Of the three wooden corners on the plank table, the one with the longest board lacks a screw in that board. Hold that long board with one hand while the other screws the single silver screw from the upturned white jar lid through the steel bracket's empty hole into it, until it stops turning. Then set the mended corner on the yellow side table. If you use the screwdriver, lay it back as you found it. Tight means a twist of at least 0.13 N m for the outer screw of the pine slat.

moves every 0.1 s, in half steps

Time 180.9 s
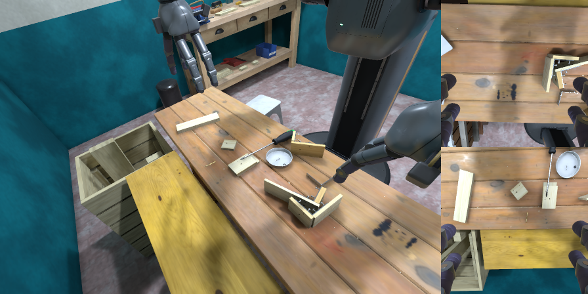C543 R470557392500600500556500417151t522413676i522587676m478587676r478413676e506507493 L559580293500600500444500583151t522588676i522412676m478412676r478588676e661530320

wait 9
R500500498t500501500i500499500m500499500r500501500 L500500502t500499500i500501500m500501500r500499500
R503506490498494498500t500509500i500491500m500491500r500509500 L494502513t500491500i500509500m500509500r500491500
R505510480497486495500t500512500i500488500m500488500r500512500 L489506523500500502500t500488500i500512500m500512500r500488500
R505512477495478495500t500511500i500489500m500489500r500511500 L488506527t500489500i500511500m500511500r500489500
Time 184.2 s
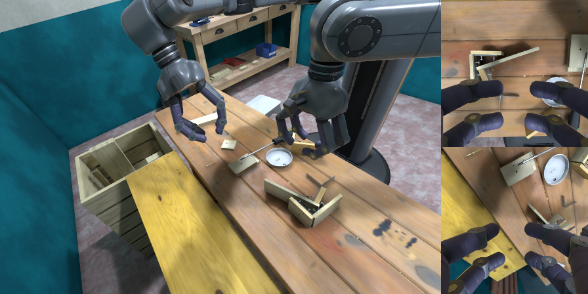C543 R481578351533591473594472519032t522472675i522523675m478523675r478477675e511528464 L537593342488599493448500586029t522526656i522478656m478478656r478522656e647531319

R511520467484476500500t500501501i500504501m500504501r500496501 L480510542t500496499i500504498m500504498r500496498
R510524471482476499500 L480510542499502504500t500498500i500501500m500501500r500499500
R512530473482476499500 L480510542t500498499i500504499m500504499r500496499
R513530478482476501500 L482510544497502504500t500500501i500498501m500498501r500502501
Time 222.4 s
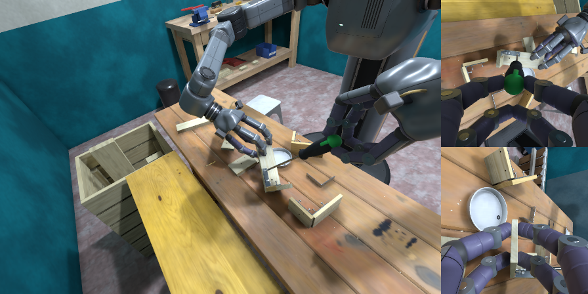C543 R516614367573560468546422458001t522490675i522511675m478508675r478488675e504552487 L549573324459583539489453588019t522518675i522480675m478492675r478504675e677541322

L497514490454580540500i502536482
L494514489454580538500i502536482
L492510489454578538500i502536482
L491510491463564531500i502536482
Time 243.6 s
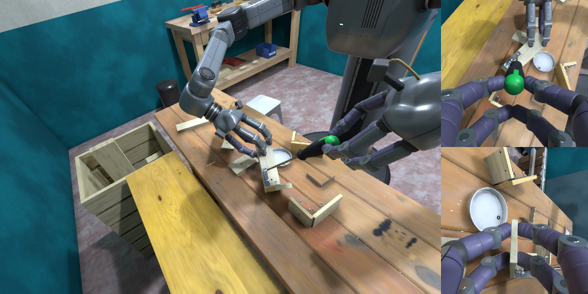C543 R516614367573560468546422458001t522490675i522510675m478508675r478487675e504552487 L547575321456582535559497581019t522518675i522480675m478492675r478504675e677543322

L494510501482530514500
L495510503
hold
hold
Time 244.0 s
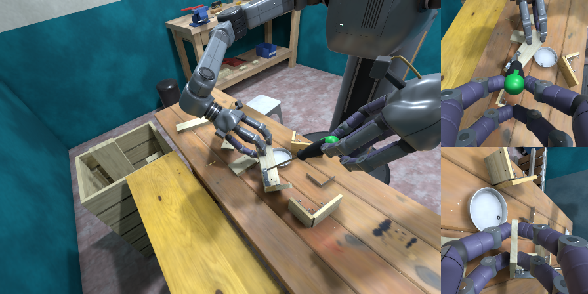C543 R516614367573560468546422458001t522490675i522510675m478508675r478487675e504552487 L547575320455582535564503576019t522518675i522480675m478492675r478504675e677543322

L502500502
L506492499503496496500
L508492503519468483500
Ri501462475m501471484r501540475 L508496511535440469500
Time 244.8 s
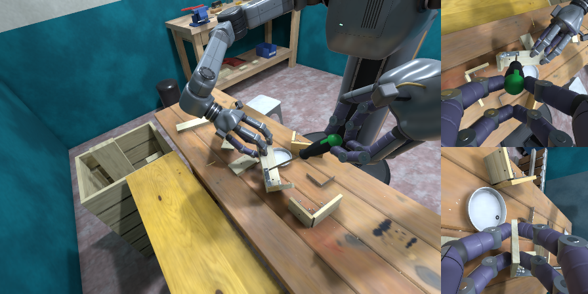C543 R516614366574560468546421459001t522490675i522510675m478509675r478489675e504552487 L549573324460582540488452587019t522518675i522480675m478492675r478504675e676542322

L496490514546422460500
L494490513546422460500
L492490511546422460500
L489490508546424460500
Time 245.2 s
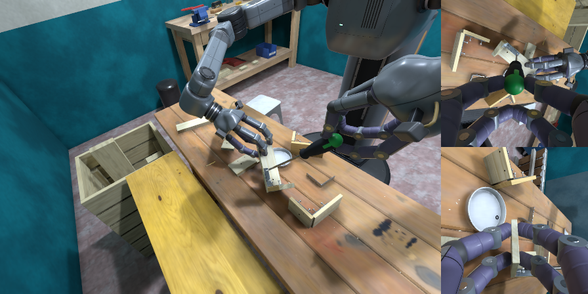C543 R516614366574560468546421459001t522490675i522510675m478509675r478489675e504552487 L548570327460580545430442541019t522518675i522480675m478492675r478504675e675541322

L487490506546424460500
L486492502544422460500
L484492500546422460500
L484492498546422460500
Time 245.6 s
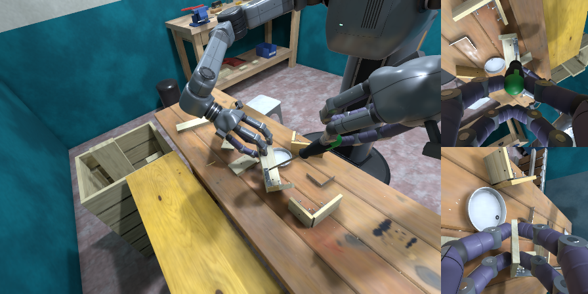C543 R516614366574560468546421459001t522490675i522510675m478509675r478489675e504552487 L545568327457577547410460483019t522518675i522480675m478492675r478504675e673542321

L485494494546424460500e502492500
L487496492546424460500
L490498488544422460500i499536481
L490502486544422460500
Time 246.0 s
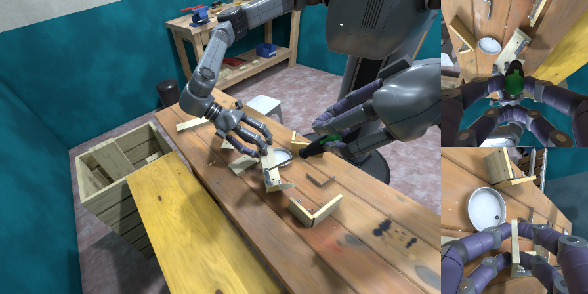C543 R516614366574560468546421459001t522490675i522510675m478509675r478489675e504552487 L541567325452574546438509422019t522518675i522480675m478492675r478504675e673540321

L492504487546422460500
Ri501462475m501469483r501539476 L494504485546422460500
L496504485546422462500
L500506486544422462500
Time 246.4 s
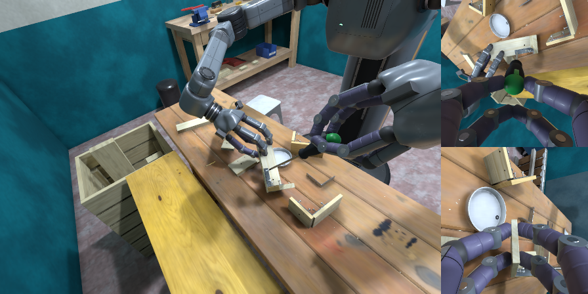C543 R516614366574560468546421459001t522490675i522510675m478509676r478489675e504552487 L540568321448574543491545411019t522518675i522480675m478492675r478504675e674540321

L504508488546424460500
L506510489546424460500
L508512489546422460500
L509510493546422460500
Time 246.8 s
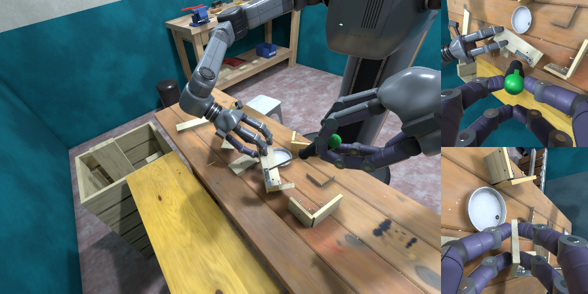C543 R516614366574560468546421459001t522490675i522510675m478509676r478489675e504552487 L541571318447576537560564453019t522518675i522480675m478492675r478504675e676539322

L513508496544426462500
L512508498537436467500e508490501
L506504499521464481500e506490501
L502500500507488495500
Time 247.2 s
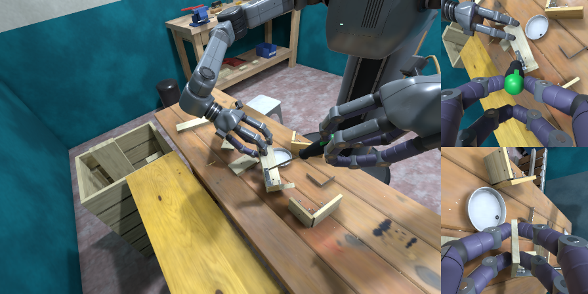C543 R516614366574560468546421459001t522490675i522510675m478509676r478489675e504552487 L543572318449579535583556493019t522518675i522480675m478492675r478504675e678537322

hold
hold
L493508505t501476489i499536481
L488516510497506504500i499536481
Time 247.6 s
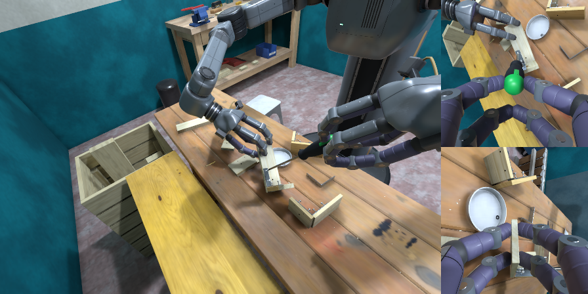C543 R516614366573560468546422459001t522490675i522510675m478509676r478489675e504552487 L543573318449579535582556494019t522518675i522480675m478492675r478504675e678537322

L486512510482532516500i499536481
L484504510463560531500t500476489i499536481
L484500512456574538500i499536481
L484500514454576540500
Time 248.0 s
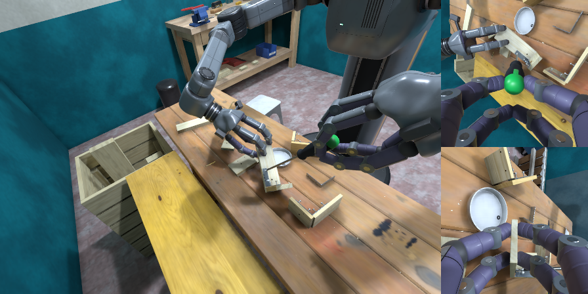C543 R516614367573560468546422458001t522490675i522510675m478508675r478488675e504552487 L540572319447576538554565446019t523518675i522481675m478492675r478504675e676539322

L486498514454578540500
L489500519454578542500
L491500521454578542500
L495500521452578541500
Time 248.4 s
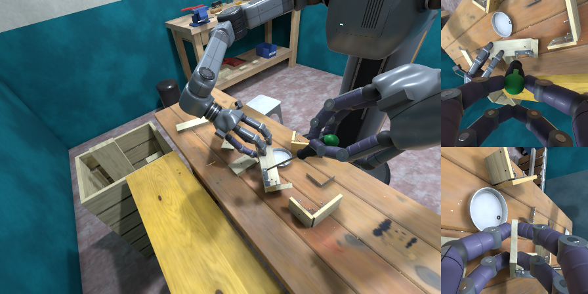C543 R516614367573560468546422458001t522490675i522510675m478508675r478487675e504552487 L539570322448574543491545411019t523518675i522481675m478492675r478504675e674540321

L497502522454580542500
L501504522454580542500e496504499
L503506521454578542500e498502500
L507508519454578542500e500502500
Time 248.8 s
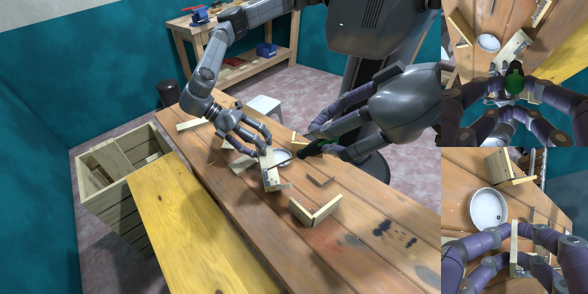C543 R516615367573560468546422458001t522490675i522510675m478508675r478487675e504552487 L540569326452575546433502426019t523518675i522481674m478492675r478504675e673541321

L510510518454580540500
L510512516454580540500
L510514514454582542500
L513516510454584542500
